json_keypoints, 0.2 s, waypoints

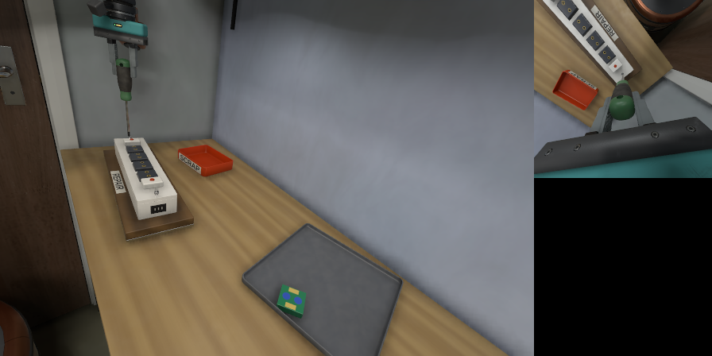R 527 364 273, 0 0 -100, -97 25 0, 33. Camera 584 -435 389, 43 78 -45, 90 -39 19
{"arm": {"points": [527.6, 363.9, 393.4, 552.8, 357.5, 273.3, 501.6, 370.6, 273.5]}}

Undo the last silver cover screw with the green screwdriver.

{"arm": {"points": [527.4, 363.9, 393.0, 534.3, 355.6, 273.1, 521.4, 371.5, 273.0]}}
